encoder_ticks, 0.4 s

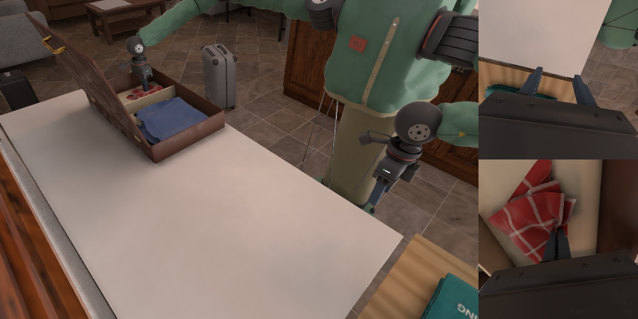R joints 52 90 -74 83 95 -68 -11, 567 -874 22, 0 4 -100, 4 -100 -4, 3. L joints 113 67 -120 136 85 -75 -23, 550 295 190, 7 0 -100, -100 1 -7, 59. Torso joints 685. Base. Camera 1146 394 736, -52 -53 -67, -72 69 1
2636,3071,1210,2993,3129,1274,1925,3,3332,2813,678,3592,3019,1190,1784,59,685,0,0,2048

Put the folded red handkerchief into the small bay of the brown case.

2644,3082,1224,3016,3112,1253,1945,0,3332,2813,678,3592,3019,1190,1784,59,685,0,0,2048
